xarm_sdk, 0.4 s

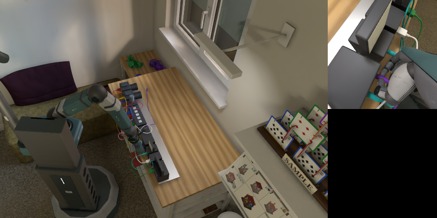R 106 -485 826, 59 -7 -80, -78 -29 -55, 0, tips 16 34 106, 19 54 108, 7 45 63. Base. Camera -877 -633 2351, 66 1 -75, 5 -100 4
arm.set_servo_cartesian([106.3, -485.1, 826.1, -145.3, -13.1, -78.7])
arm.set_gripper_position(0)
arm.move_thumb(15.8, 34.2, 106.2)
arm.move_index(18.9, 53.5, 108.1)
arm.move_middle(6.5, 44.7, 62.7)
base.move(0.0, 0.0, 0.0)

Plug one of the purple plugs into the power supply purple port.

arm.set_servo_cartesian([107.3, -491.0, 825.5, -145.2, -13.1, -78.7])
arm.set_gripper_position(4)
arm.move_thumb(19.7, 51.2, 95.7)
arm.move_index(23.8, 33.7, 91.2)
arm.move_middle(6.5, 45.2, 63.0)
base.move(0.1, 0.0, 0.0)
